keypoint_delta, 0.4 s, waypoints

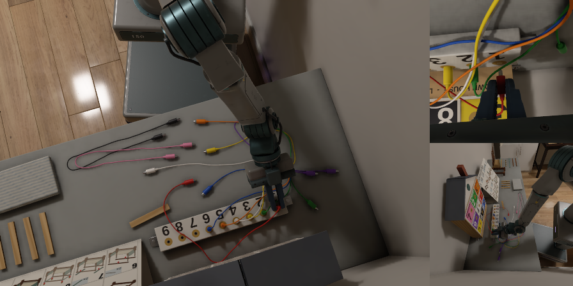R 149 1245 108, 23 55 -80, 96 0 28, 10. Camera 1309, -1 98 21, 100 1 0

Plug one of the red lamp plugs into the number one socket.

R499516500511500504491500498
